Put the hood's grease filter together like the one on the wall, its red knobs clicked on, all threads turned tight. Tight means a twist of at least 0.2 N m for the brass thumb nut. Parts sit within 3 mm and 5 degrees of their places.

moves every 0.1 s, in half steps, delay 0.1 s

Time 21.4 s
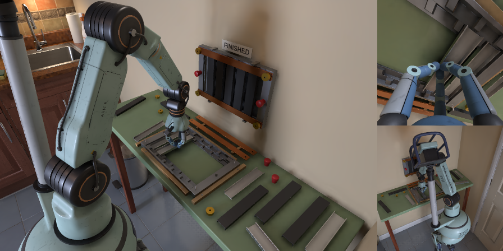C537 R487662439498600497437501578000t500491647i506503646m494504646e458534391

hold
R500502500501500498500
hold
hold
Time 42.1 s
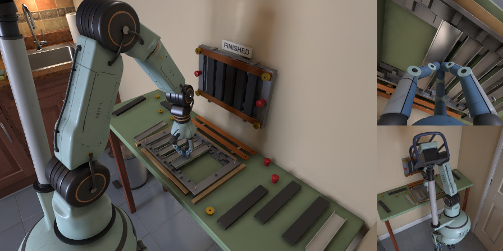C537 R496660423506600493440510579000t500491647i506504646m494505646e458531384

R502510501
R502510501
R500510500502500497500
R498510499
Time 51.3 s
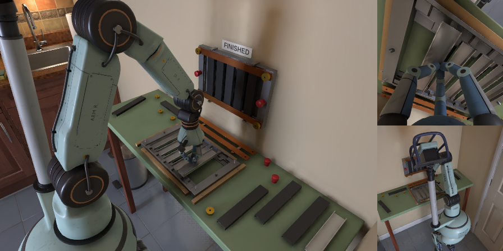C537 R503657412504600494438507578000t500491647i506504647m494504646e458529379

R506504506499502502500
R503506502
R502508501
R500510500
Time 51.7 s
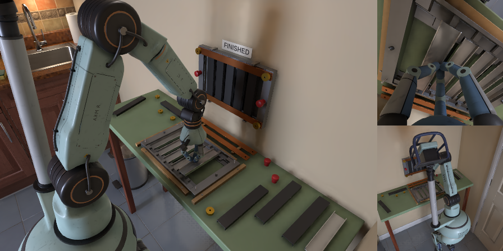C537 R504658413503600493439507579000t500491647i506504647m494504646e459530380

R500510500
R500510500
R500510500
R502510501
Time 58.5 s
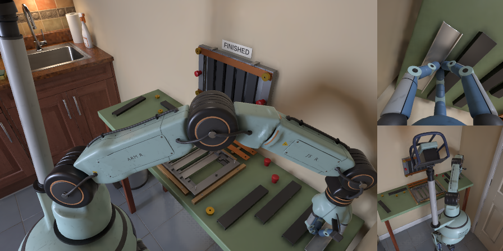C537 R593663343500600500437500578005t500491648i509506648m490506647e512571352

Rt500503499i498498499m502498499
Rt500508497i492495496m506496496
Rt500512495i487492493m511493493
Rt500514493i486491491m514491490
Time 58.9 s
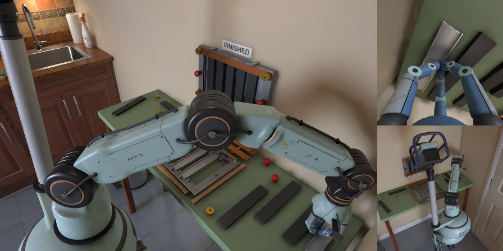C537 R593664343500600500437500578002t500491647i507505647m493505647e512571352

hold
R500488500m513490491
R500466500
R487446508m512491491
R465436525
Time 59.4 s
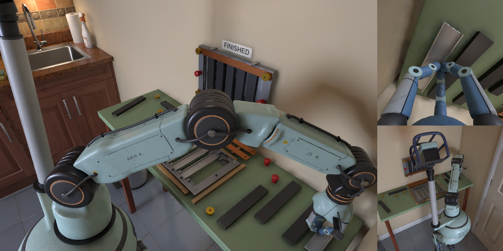C537 R593660343500600500437500578000t500492647i506505646m494505646e511570352

R441448543499500497500
R422474557
R412494562498500499500
R409500562497500501500
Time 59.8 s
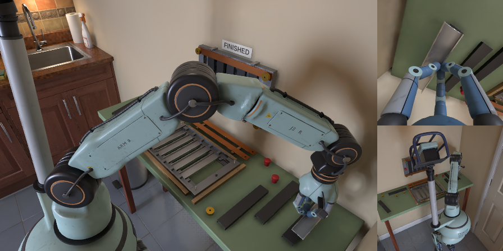C537 R579651354502600500437501578000t500492647i506505646m494505646e497551360

R408500564497500501500
R410500565
R410498565498500499500
R411498563
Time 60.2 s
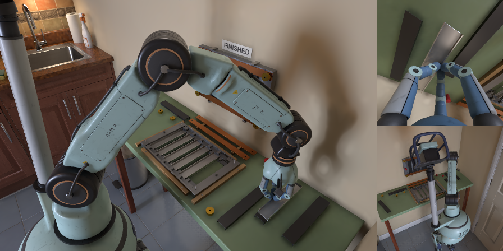C537 R561651366503600498438503578000t500492647i506505646m494505646e486542365

R408500564
R411500563499500502500
R411500563497500501500
R411500563498500499500
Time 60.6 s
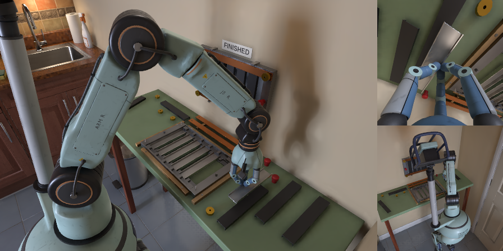C537 R542651380504600497438505578000t500492647i506505646m494505646e473534370

R408500564
R408498564500500500500
R418506559497500501500
R432520549
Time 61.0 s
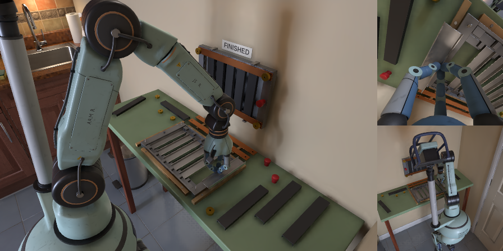C537 R521651394505600495438507578000t500492647i506505646m494505646e461528372

R453528536
R477530516
R495524504
hold
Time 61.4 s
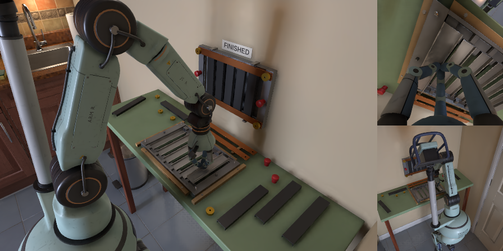C537 R511657402505600494438508578000t500492647i506505646m494505646e460529375

R501502498
hold
R500500500
hold
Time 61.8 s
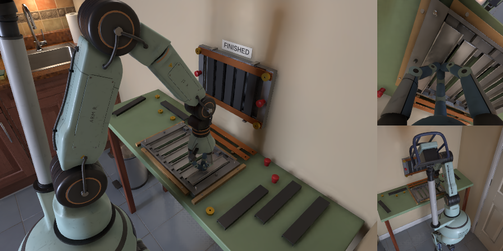C537 R511657402505600494438507578000t500492647i506505646m494505646e460529375

hold
R502500501
R504502505498500499500
R504504505
R503506502
R500508500
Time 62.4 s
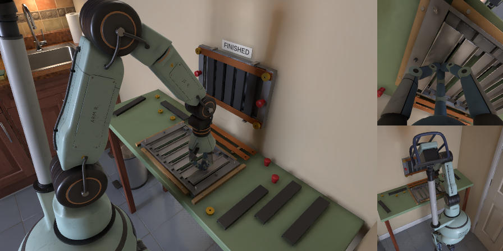C537 R512658403505600494438508578000t500492647i506505646m494505646e461530376

R500508500500498500500
R500508500
R500508500
R500510500
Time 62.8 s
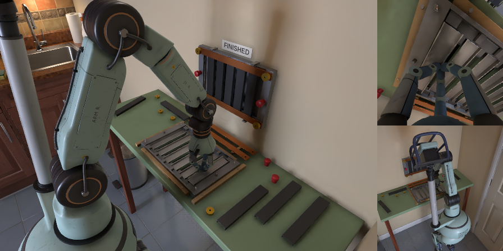C537 R512660403505600494437508577000t500492647i506505646m494505646e462530377

R502510501
R502510501
R500510500502500497500
R498508499
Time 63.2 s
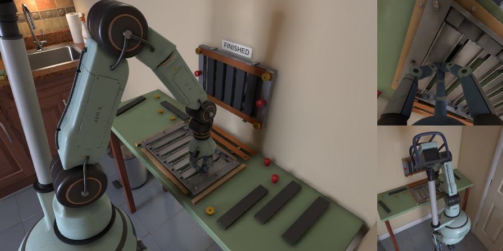C537 R512662403505600494437508577000t500492647i506505646m494505646e464531378

hold
R500502500
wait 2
Rt500507497i493495496m507495496
Rt500501500i499499500m501500500
Rt500498500i502501500m498501500
Rt500496500i503502500m497502500
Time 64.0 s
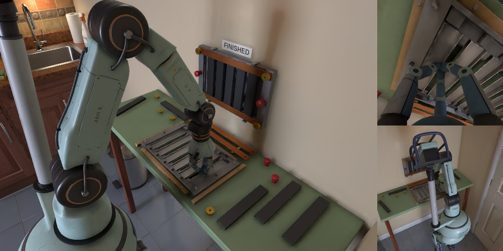C537 R512663402506600494437508577001t500491648i506505646m493505647e464531378

Rt500494499i505503500m496502500
Rt500495499i505502500m495502500
Ri506502501m494502501
Rt500499500i506502502
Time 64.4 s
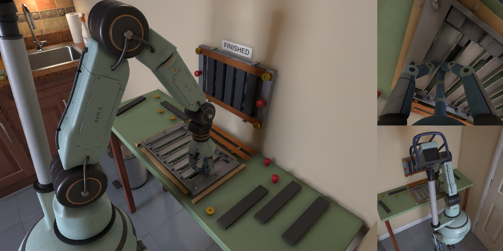C537 R512663402506600494437508577007t500486647i508506645m492506645e464531378

Rt500501500i506502502m495502502
Ri506503502m495503502
R500492500
R500472500i505503502
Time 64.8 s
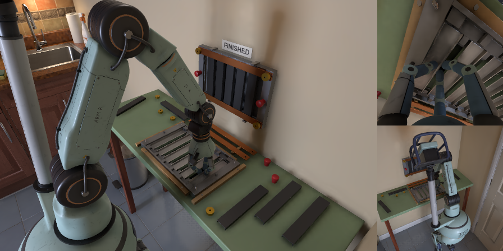C537 R512662402506600494437508577014t500486647i514507646m486507647e463531378

R499460502i501502501m499501501
R500460500i498499500m502499500
R500472500i497499499m503499499
hold
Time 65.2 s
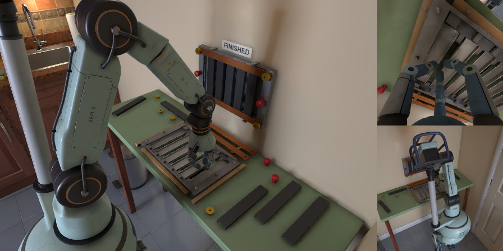C537 R512655402506600495437508577015t500486647i514508647m486508647e458528374

Ri498499500
hold
hold
R493488510t500489500i509505500m491505500
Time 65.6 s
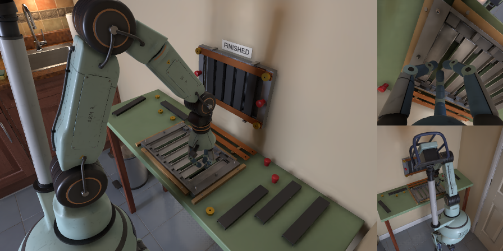C537 R512654403506600494437508577013t500486647i513507647m487507647e458528374

R483478522t500477500i519511500m481511500
R460484546500498500500t500477500i520512500m480512500
R443496568502496501500m485508500
R436500580502494501500
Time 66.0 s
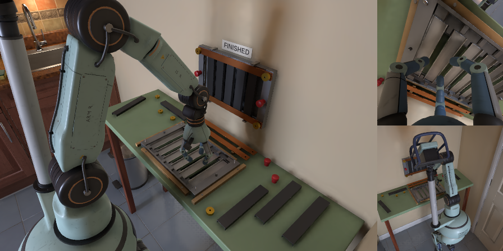C537 R504651412507600495436508576057t500463647i531518647m469518647e454527375

R435500581501494503500
R432502582502496504500
R435502581503496502500
R436500580502494504500
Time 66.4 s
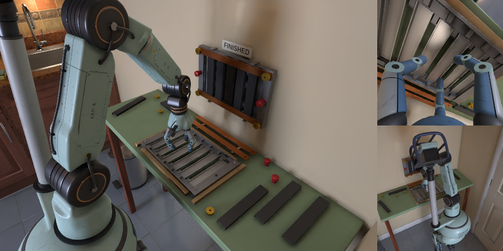C537 R490651430506600496433507574062t500461647i534520647m466519647e452528381

R435500581502494504500
R434500583502494501500
R434502583501494503500
R435502581502496504500
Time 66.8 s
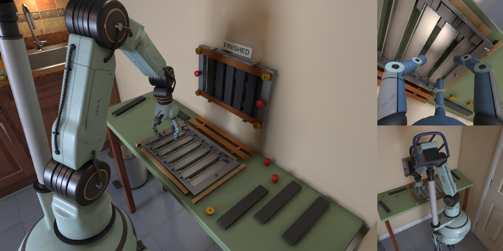C537 R475651448505600496430507571062t500461647i534520647m466519647e451531390

R434500583503496502500
R431500584503494502500
R433500580502494504500
R435502581
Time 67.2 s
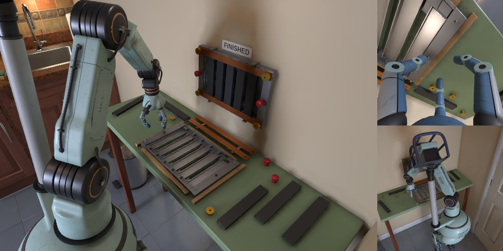C537 R461651466504600497427505568062t500461647i534520647m466519647e447536400

R435502581502496501500
R434500583502494501500
R435500581502494504500
R436502580502494504500
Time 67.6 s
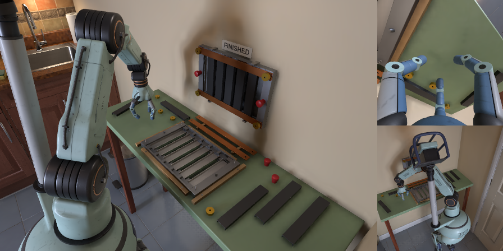C537 R446651484503600497425504566062t500461647i534520647m466519647e442543412

R434502583503494502500
R434500583
R433500580502496501500
R434500579503494502500
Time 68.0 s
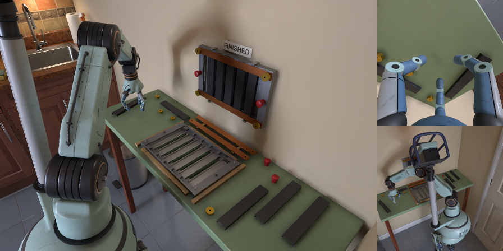C537 R433651500502600498423503563062t500461647i534520647m466519647e437551421

R436502580503494502500
R442502574502496501500
R449502563502496501500
R463500545
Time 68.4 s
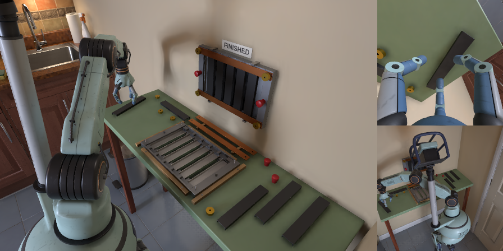C537 R419652518501600499420501560062t500461647i534520647m466519647e427569435

R479498529502498501500
R491500513
hold
R500500500
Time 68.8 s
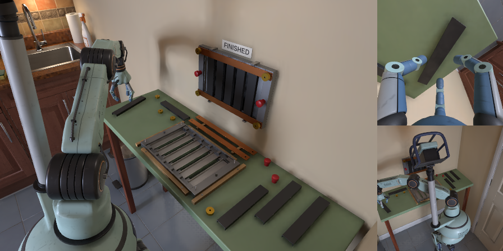C537 R416652522501600499420501559062t500461647i534520647m466519647e425574438

hold
hold
R498514496502500501500
R494530494
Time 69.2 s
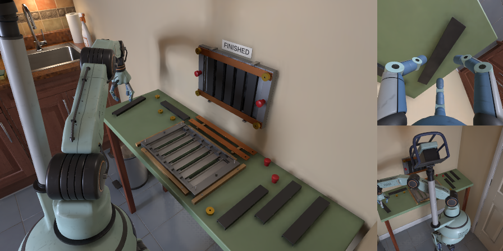C537 R415652522500600500420500559062t500461647i534520647m466519647e425573438

R494534494
R497534498
R498532499
R500530500
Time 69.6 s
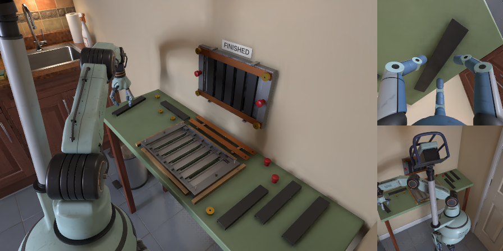C537 R414660521500600500419500559062t500461647i534520647m466519647e425574438

R500524500
R500518500
R500510500
hold
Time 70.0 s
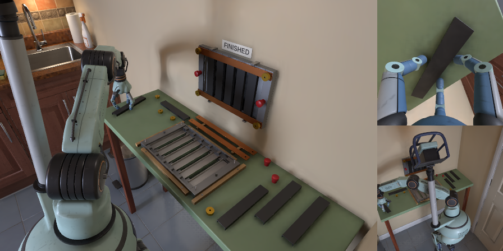C537 R414664521500600500420500559062t500461647i534519647m466519647e425576439

hold
Rt500505500i495497500m504498500
hold
Rt500506500m504498500
Rt500506500i495497500m504498500
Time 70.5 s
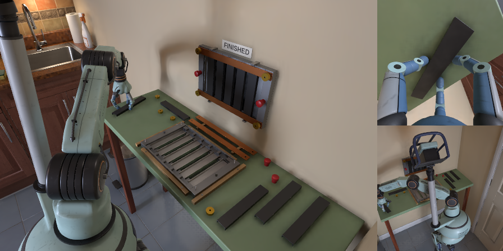C537 R414664521500600500420500559054t500466647i530517647m469518647e425576439

Rt500506500i495497500m504498500
Rt500500499i498499500m504497500
Ri500499500m504497500
Rt500499499m505497499
Rm505497500
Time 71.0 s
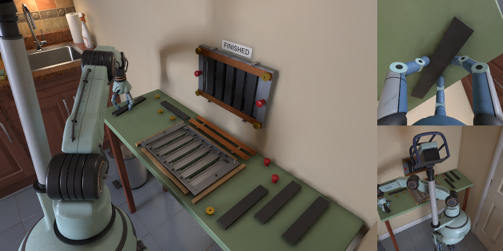C537 R414664521500600500420500559050t500466647i529517647m472517647e425576439

Rt500503500i495497499m503498499
Rt500507499i491494497m505496498
Rt500508498i490494496m505495497
R500488500t500509497i492494497m506494497
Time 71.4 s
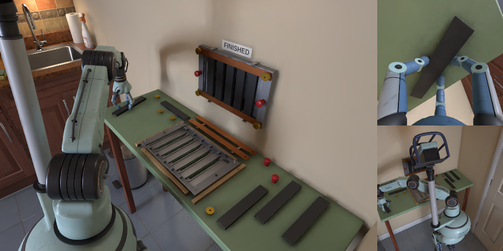C537 R414664521500600500420500559045t500467647i525515646m476515646e425576439

R500466500i496495499
R509446489t500508498
R523432472500502500500i498495499m504494498
R540444447500504500500
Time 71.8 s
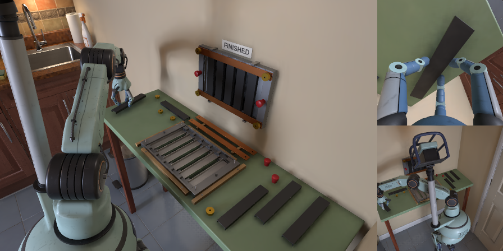C537 R416656519500600500420500559042t500467646i523515646m477515646e427568435

R555472426500506500500
R566492414500508500500i498494499m503493499
R569498413500510500500
R568500411497510501500
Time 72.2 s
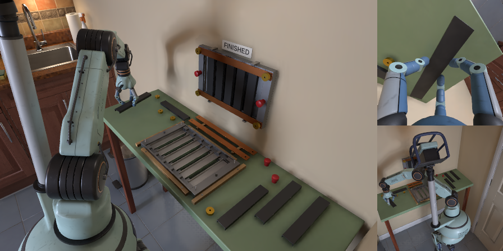C537 R426651506500600501422499563042t500467647i523515646m477514646e433555425

R567500412497508501500
R566500414498508499500
R566500414498508499500i499494499m502493498
R566500414498508499500
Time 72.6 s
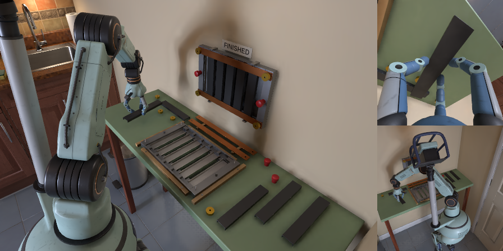C537 R441651486500600501427499568042t500467647i523514646m477514646e441542412

R567500412498508499500i494496497m506496497
R566500414498508499500
R566500414498510499500
R566500414498510499500
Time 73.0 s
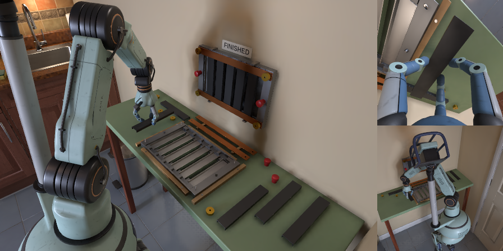C537 R457651465500600501432499573040t500467647i522515645m479514645e447533396

R569500414500508500500i497495499
R560506422500506500500
R550522435498506499500
R533532457m503494499
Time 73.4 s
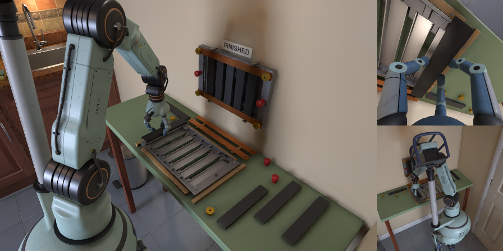C537 R470652449499600502436498577040t500467647i521515645m480515645e449530388

R514532483498502499500
R502524497
hold
hold
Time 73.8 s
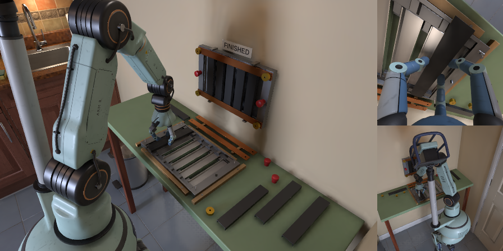C537 R474658443500600501437499578040t500467647i521515645m479514646e452531389

Ri498494499
hold
hold
R502500504
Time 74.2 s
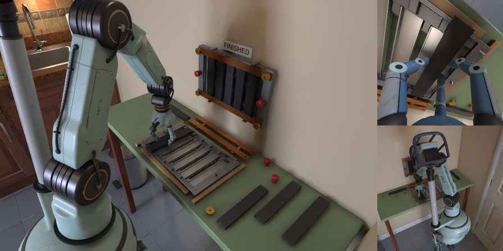C537 R474658443500600501437499578040t500467647i522514645m480514646e452531389

R506500506499500497500i496496498m504495498
R506502509498500496500
R506502509498498496500
R504502508
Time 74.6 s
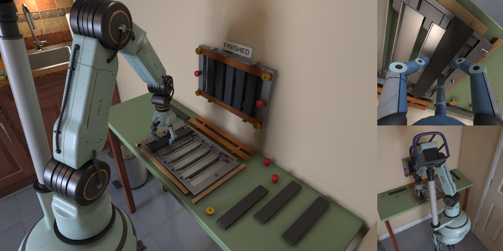C537 R475658444501600500437501578040t500467647i521515645m480514646e452532390

R504502505
R502506501
R501508498501500498500
R500510500
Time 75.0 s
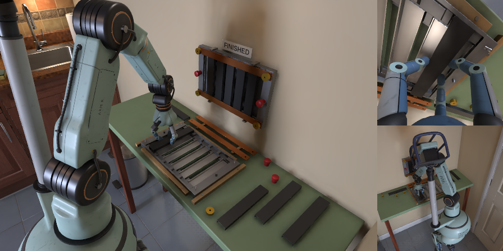C537 R476659445502600500437502577040t500467647i521515645m480514646e453532391

R500510500501500498500
R500508500501500498500
hold
hold
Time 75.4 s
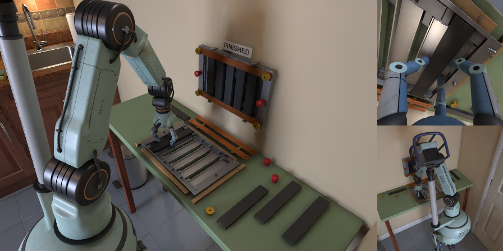C537 R476661445504600500437502577040t500467647i521515645m480514646e453533392

Ri498495499
hold
R500500500t500504499i499497499m502498499
Rt500501500i499500500m500499500
Rt500498500i502501500m498501500
Rt500496500i504502500m496502500
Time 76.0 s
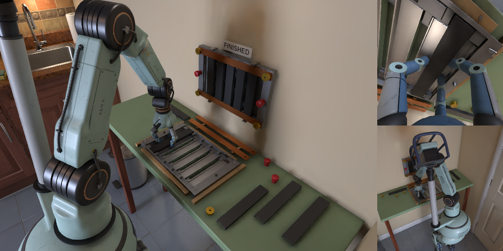C537 R476662445504600500437502577041t500466647i521515645m480515646e453533392

hold
hold
Rt500502500i504501501m494502501
Ri504501501
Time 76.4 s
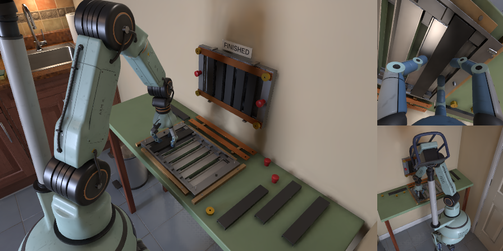C537 R476661445504600500437502577049t500463647i525517645m476517646e453533392

Ri504501501m495501501
Ri503500500m497500500
R500488500i502500500
R500466500
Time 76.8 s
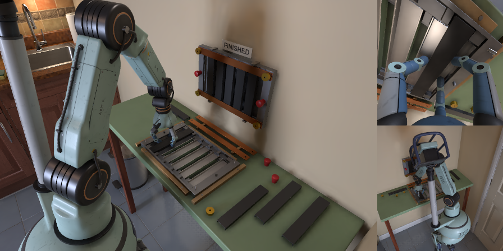C537 R476661445504600500437502577053t500465647i529517646m471518647e453533392

R500454519500514500500
R503454554502536501500
R503470586502554501500
R506488604502564501500
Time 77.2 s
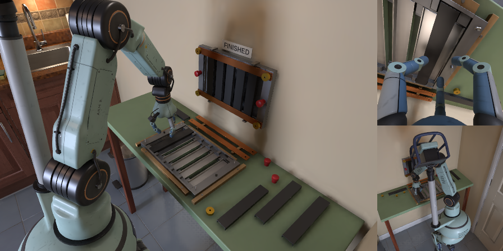C537 R476651456504600500457501590053t500465647i530517646m470517646e452533393

R507498610502570501500
R506500611502572504500
R504502610503572502500
R504502610502570501500
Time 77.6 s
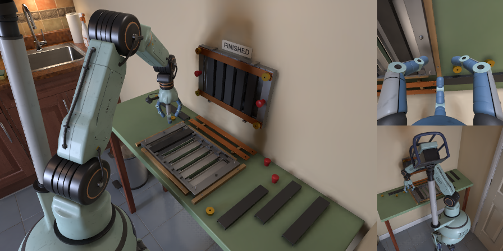C537 R477651477502600499502501600053t500465647i530517646m470517646e454541405

R505502613502572501500
R506502611503570502500
R506500607504568501500
R506500597503562499500
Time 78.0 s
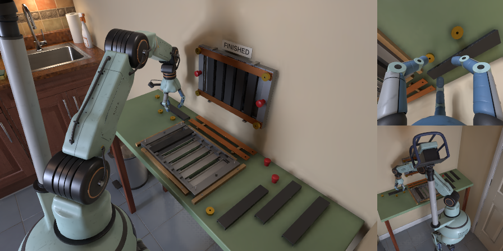C537 R478651501500600499553501585053t500465647i530517646m470517646e455556421

R503500576502550501500
R502500552502532501500
R502500530503518499500
R502500511503508499500
